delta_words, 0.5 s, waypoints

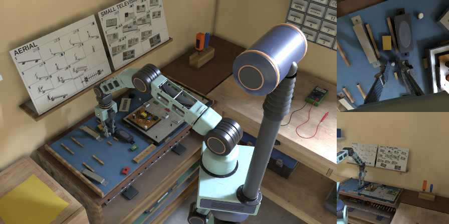R -290 1266 1225, -1 100 0, 66 1 75, 25. Base. Camera 1299, 1 68 74, 100 -1 0

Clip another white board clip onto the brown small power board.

R down 1 tipaway 0 close 24 B500500500
